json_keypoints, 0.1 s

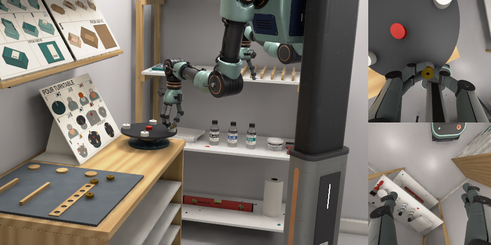R 591 -261 228, 0 0 -100, 0 100 0, 126, tips 0 -75 146, 12 74 147, -12 74 147. L 462 218 91, 2 1 -100, 21 -98 0, 14, tips 0 15 145, 12 -14 146, -12 -19 145. Base. Camera -1156 1301 595, 79 -56 -25, -57 -82 3
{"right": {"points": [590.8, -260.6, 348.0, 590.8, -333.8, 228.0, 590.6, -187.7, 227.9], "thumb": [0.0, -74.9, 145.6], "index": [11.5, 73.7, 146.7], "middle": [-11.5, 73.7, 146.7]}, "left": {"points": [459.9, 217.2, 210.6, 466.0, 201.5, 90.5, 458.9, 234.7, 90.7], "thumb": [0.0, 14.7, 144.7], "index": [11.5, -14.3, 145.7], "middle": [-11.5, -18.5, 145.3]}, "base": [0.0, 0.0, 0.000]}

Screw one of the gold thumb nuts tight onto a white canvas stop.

{"right": {"points": [591.6, -261.3, 347.5, 591.5, -334.4, 227.5, 591.3, -188.3, 227.5], "index": [11.5, 73.6, 146.8], "middle": [-11.5, 73.6, 146.8]}, "left": {"points": [463.5, 213.8, 209.6, 468.2, 204.0, 89.7, 464.1, 223.9, 89.6], "thumb": [0.0, -7.6, 133.2], "index": [11.5, 4.9, 137.4], "middle": [-11.5, -0.7, 138.3]}, "base": [0.0, 0.0, -0.001]}
